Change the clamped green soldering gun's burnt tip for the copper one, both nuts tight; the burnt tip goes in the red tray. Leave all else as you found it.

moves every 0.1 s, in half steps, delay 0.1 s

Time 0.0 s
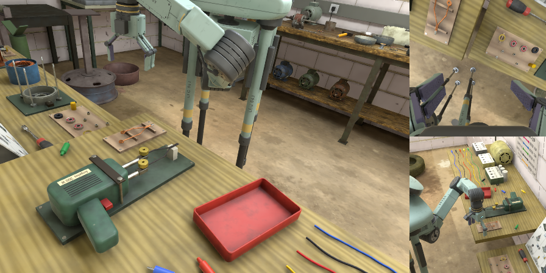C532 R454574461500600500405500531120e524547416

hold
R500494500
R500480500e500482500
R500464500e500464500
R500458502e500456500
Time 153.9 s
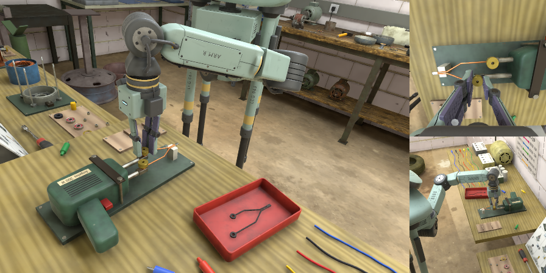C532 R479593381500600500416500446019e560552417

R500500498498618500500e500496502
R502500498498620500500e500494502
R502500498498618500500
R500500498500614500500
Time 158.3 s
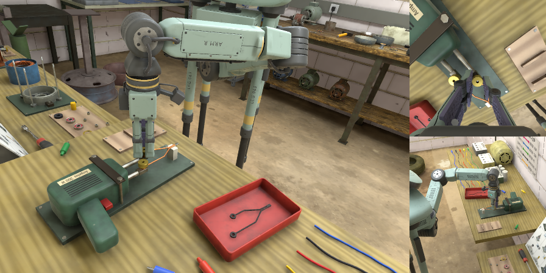C532 R479593381500600500481500598020e559541422

R500500500500572500500
R500500500500600500500e505536486
R500500500500610500500
R500500500500616500500
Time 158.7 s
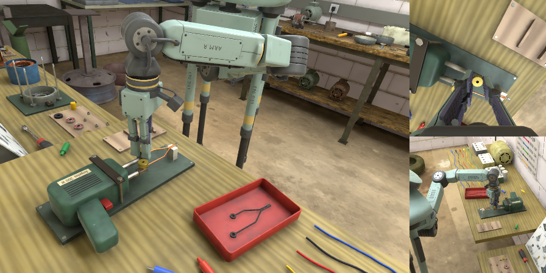C532 R479593381500600500546500589019e560547419

R500500500500618500500
R500500500500620500500
R500500500500616500500
R500500500500620500500e500506498
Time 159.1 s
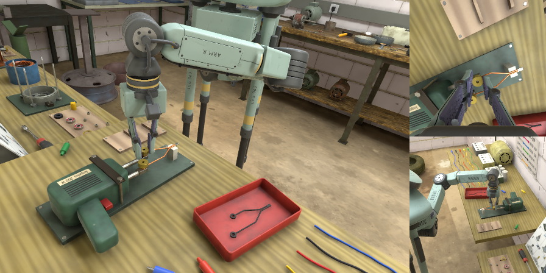C532 R479593381500600499598500520019e560553417

R500500500500620500500
R500500500500618500500e500494502
R500500500500618500500e500494502
R500500500500622500500
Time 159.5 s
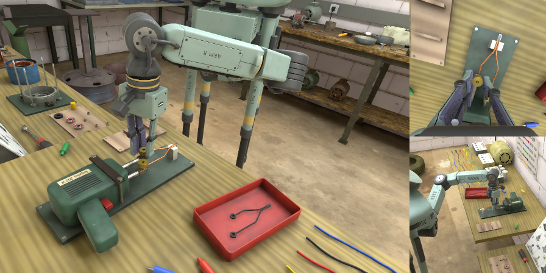C532 R479593381500600500577500436019e560552417

R500500500500618498500e498496500
R500500500500620498500
R500500500500622500500e500504498
R502500500500622500500e500494502
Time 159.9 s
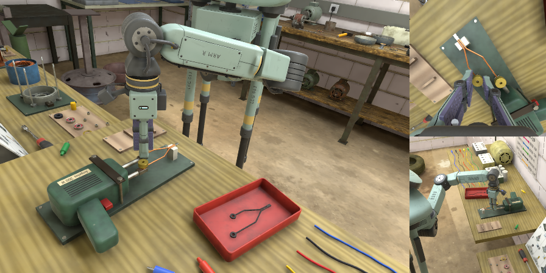C532 R479593381500600500499500400020e560553417

R500500500500620500500
R500500500500618500500e498496500
R500500500500622500500e500494502
R502500498500620500500
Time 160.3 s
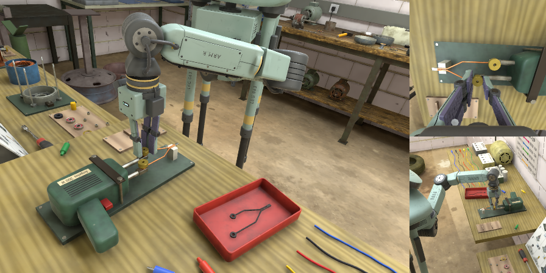C532 R479593381500600500422500438020e560552417

R500500500500622498500e498498500
R500500500500618498500
R500500500498620500500e502504500
R500500500500620500500e502492504
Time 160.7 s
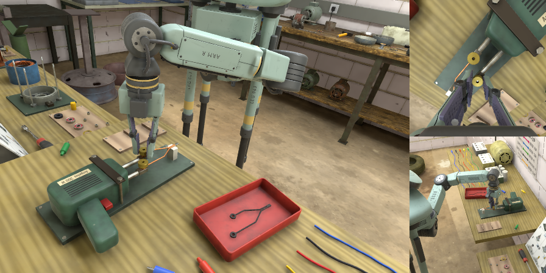C532 R479593381500600500402500522020e559553417

R500500500500620500500
R500498500500606500500
R500498498500592500500
R500500500500556500500
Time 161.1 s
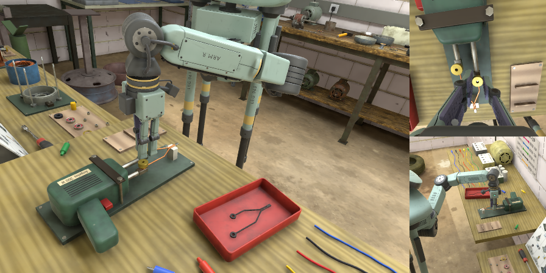C532 R479593381500600500447500585020e559556416

R500500500500520500500
hold
hold
R500500500500500500510
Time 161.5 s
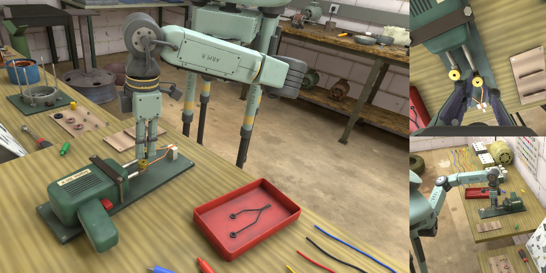C532 R479593381500600500455500589019e559556416

R500500500500500500507
hold
hold
hold
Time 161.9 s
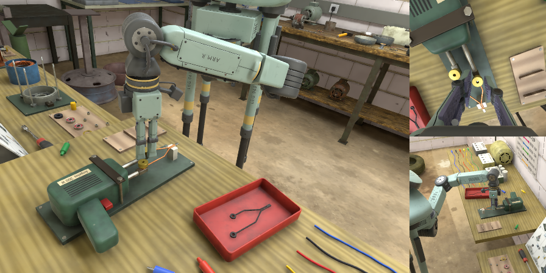C532 R479593381500600500455500589026e559556416

hold
R500500500500468500500
R500500500500434500500
R500500500500408500500
R500500498500392500500e503466512
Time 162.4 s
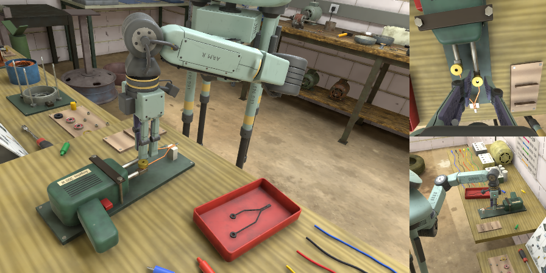C532 R479593381500600500422500562026e559554417

R500498498500382500500
R500498500500380500500
R500500500500380500500
R500500500500386500500
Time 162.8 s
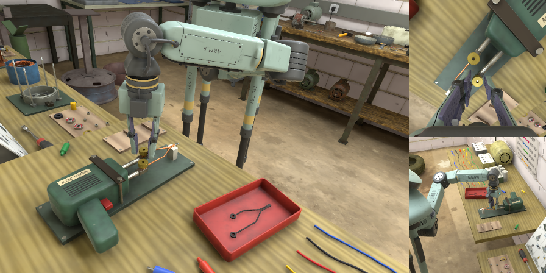C532 R479593381500600500403500477026e559546419

R500500500500402500500e499482508
R500500500498422500483e502506500
R502500500500456500500
R500500500500484500500
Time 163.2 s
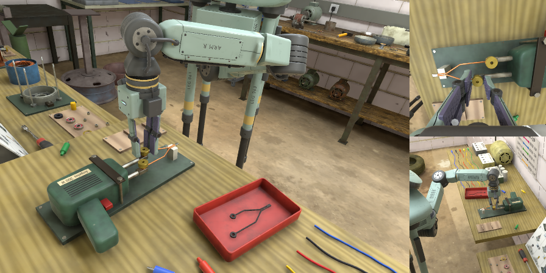C532 R479593381500600500430500428020e559545420

hold
hold
hold
hold
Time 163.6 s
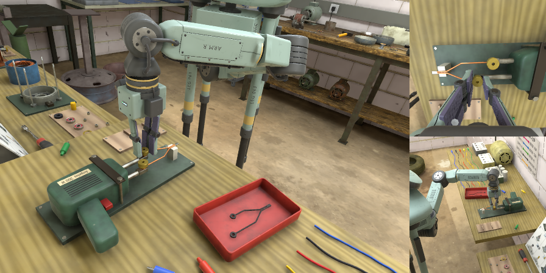C532 R479593381500600500431500427019e559545420

hold
R500498500500504502500
R500498500500532502500
R500498500500566500500
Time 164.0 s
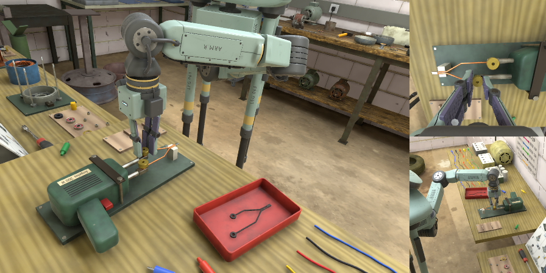C532 R479593381500600500425500434019e560546420

R500500500500594498500
R500500500500612500500
R500500500500618500500
R500500500500622500500
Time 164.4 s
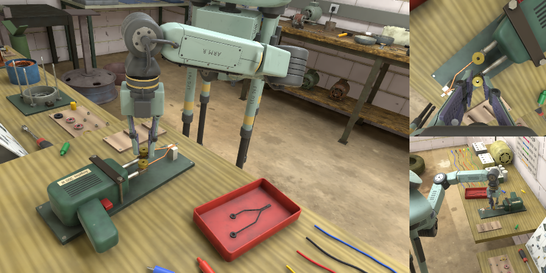C532 R479593381500600500400500505020e559552417

R500500500500620500500e500500500
R500500500500618500500
R500500500500602500500
R500500498500584500500e498512494
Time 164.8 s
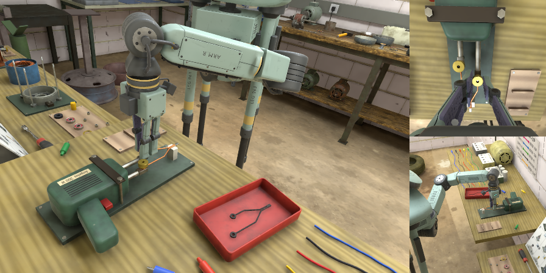C532 R479593381500600500437500578020e559555416

R500500500500548500500
hold
hold
R500500500500500500510
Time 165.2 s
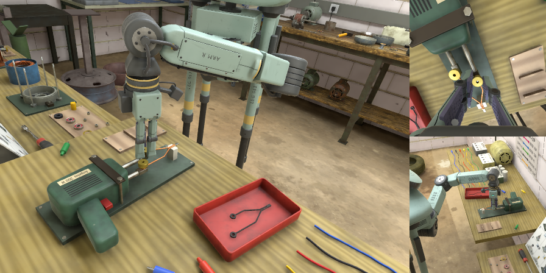C532 R479593381500600500455500589019e559555416

R500500500500500500507
hold
hold
hold
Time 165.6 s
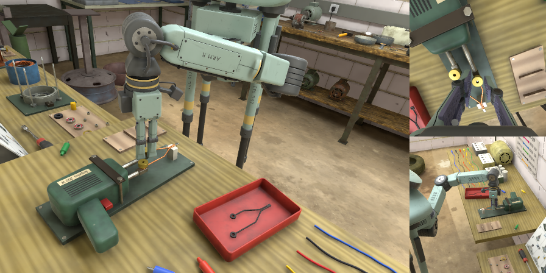C532 R479593381500600500455500589026e559555416

hold
R500500500500468500500
R500500500500434500500
R500500500500408500500
R500500500500390500500
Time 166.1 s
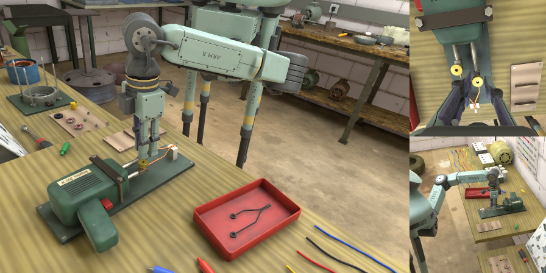C532 R479593381500600500421500562026e560552417

R500500500500384500500
R500500500500382500500
R500500500500380500500
R500498498500384500500e499464516
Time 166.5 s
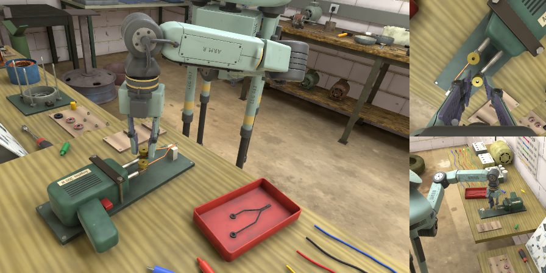C532 R479593381500600500402500478026e560546419

R500498498500398500500e498486506
R500500500500422500483e502504500
R500502500500454500500
R500500500500484500500
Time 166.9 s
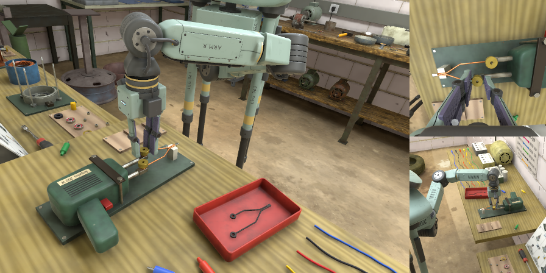C532 R479593381501600500431500428020e559544420

hold
hold
hold
hold
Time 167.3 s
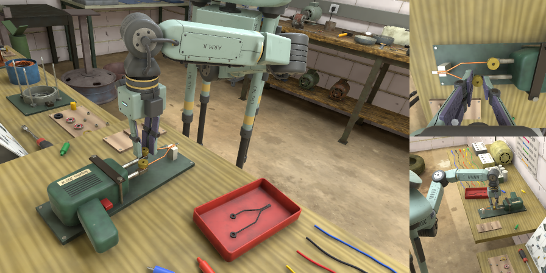C532 R479593381500600500432500427019e559544420

hold
R500498500500506500500
R500498500500532500500
R500498500500564500500
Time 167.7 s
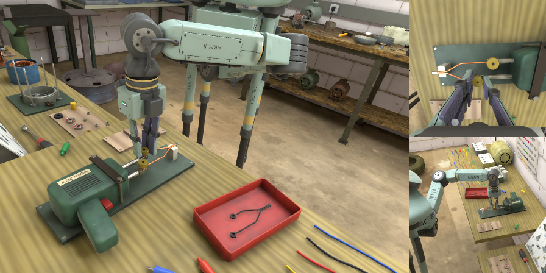C532 R479593381501600500425500434019e559545420

R500498500500594502500
R500500500500612500500
R500500500500618500500
R500500500500620500500
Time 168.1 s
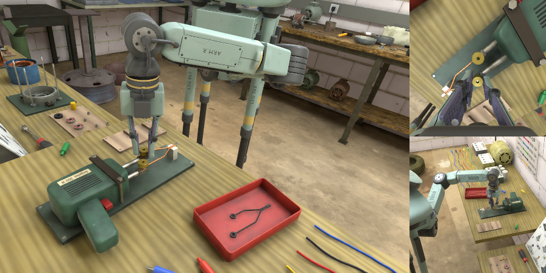C532 R479593381500600500400500505020e559551417

R500500500500620500500
R500500500500618500500
R500500500500600500500e500508498
R498500498500584500500e502484506
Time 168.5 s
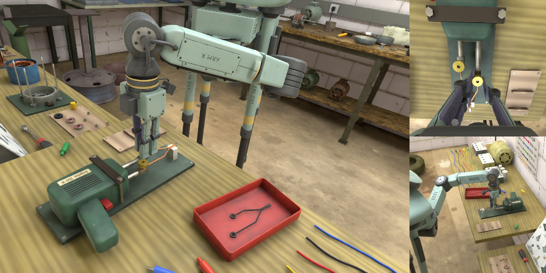C532 R479593381500600500437500578019e559556416

R500500500500548500500
hold
hold
hold
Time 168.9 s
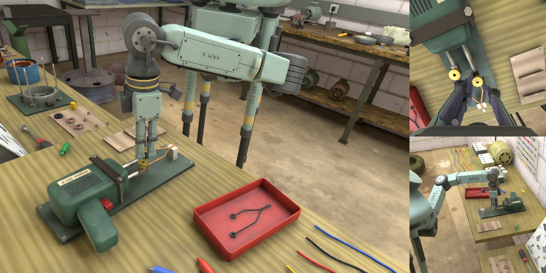C532 R479593381500600500454500589019e559554416

R500500500500502500510
R500500500500502500507
R500500500500500500500
hold
hold
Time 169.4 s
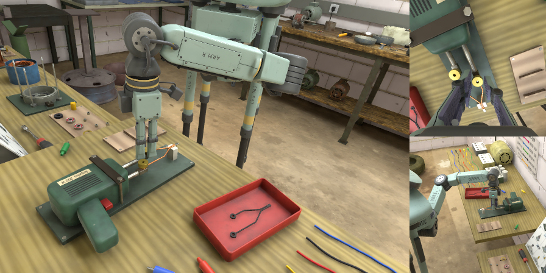C532 R479593381500600500455500589029e559554416

hold
hold
hold
R500500500500462500500
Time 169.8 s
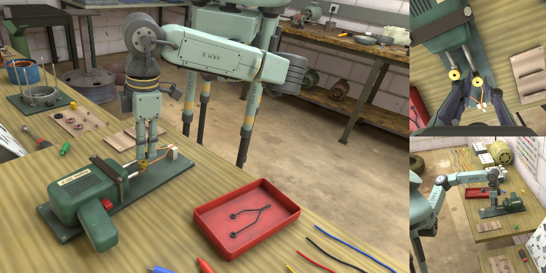C532 R479593381500600500455500589026e559554416

R500500500500422500500
R500500500500400500500
R500500500500388500500
R500500500500382500500e499462514
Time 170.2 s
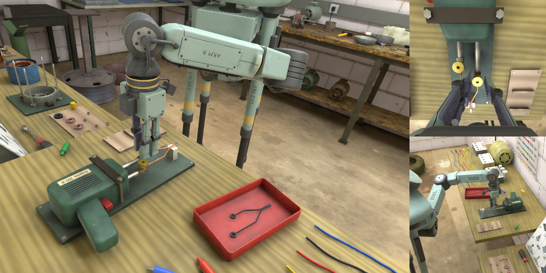C532 R479593381500600500413500549026e560550418

R500498498500384500500
R500498498500394500500
R500500500500410500483e500486506
R500500500500448500500
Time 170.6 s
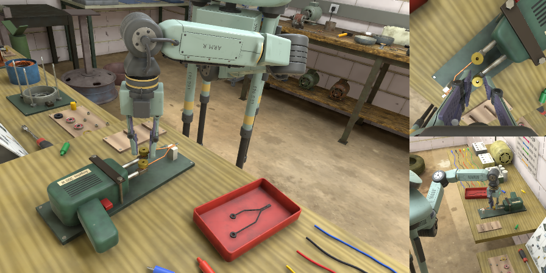C532 R479593381500600500405500468026e559543420

R500500500500482500500
hold
hold
hold
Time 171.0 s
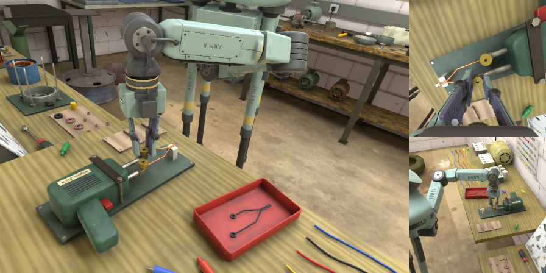C532 R479593381500600500411500454020e559543421

hold
hold
R500500500498506500500
R500500500498538500500
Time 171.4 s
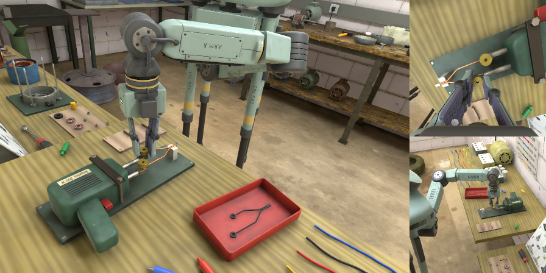C532 R479593381500600500411500454019e559543421

R500500500500574500500
R500500500502600500500
R498500500500614500500
R500500500500618500500
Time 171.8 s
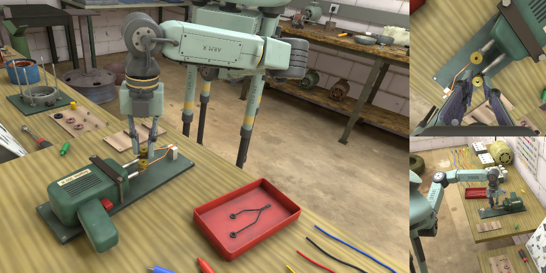C532 R479593381500600500401500511020e560549418

R500500500500618500500
R500500500500610500500
R498500500500594500500
R498500500500556500500
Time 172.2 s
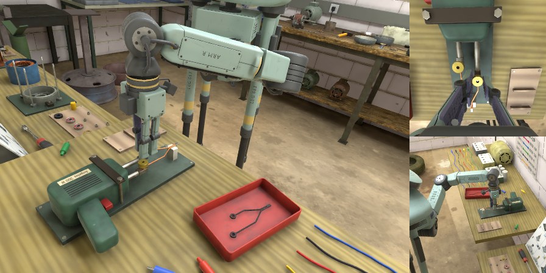C532 R479593381500600500440500580020e559555416

R500500500500520500500
hold
R500500500
R500500500500500500510
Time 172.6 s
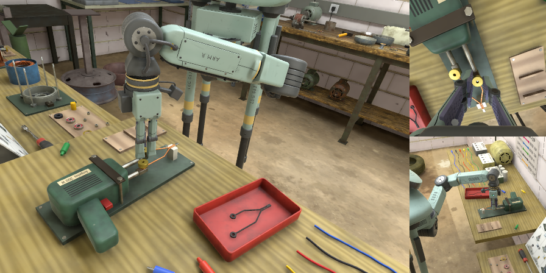C532 R479593381500600500454500589019e559556416

R500500500500500500507
hold
hold
hold
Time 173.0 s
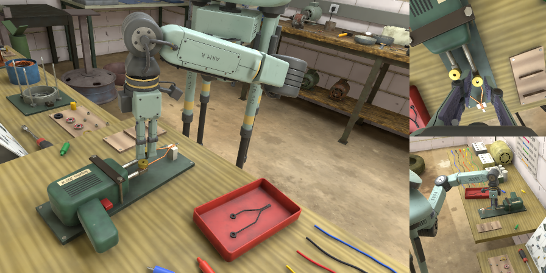C532 R479593381500600500454500589026e559556416

hold
R500486498500486500500
R500472496500466500500
R501472492500432500503
R501480490500404500500
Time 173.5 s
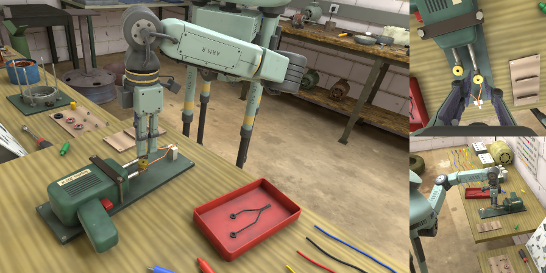C532 R479589380500600500432500573027e558552417

R503486486500390500500
R503490484500388500500
R503492482500390502500e497468512
R502496480500388500500e495466514
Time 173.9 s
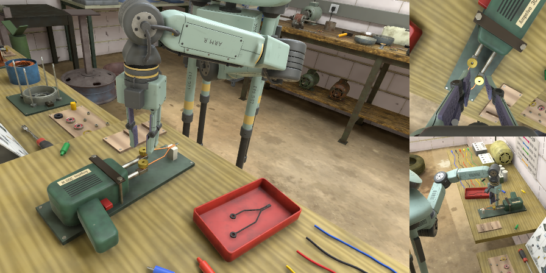C532 R480587377500600500400500498029e557545419

R505498482500390500500
R503500482500390500500
R504504480498390500500e496502496
R503508482498390500500
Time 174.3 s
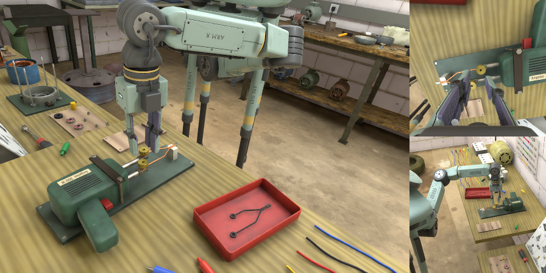C532 R480587372500600500434500425029e556541420

R503512484500388500500e498508496
R503512488500388500500e498510494
R501518492500388500500
R500520496500390500500e504508498
